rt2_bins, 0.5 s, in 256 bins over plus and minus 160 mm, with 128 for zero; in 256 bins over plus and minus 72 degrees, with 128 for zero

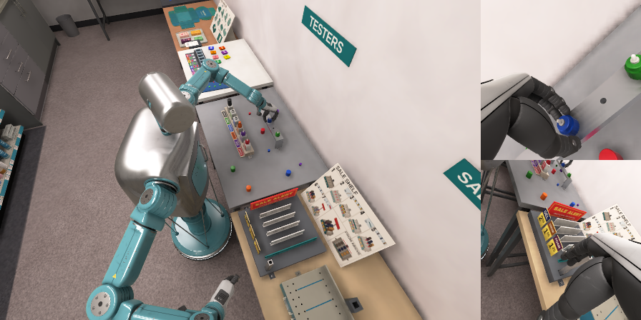R 280 -484 188, 0 0 -100, 51 86 0, 96, tips 15 -12 123, 21 106 124, 4 106 125. L 483 469 98, 0 0 -100, -93 -36 0, 34, tips 15 -21 125, 23 -69 126, 7 -70 125. Base. Camera 355 -535 1114, -4 56 -83, 100 4 -2

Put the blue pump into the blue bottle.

0 128 128 128 128 128 128 0 128 128 128 128 128 128 128 128 128 128 128 127 128 128 128 237 128 122 128 128 131 128 128 134 128 128 128 128
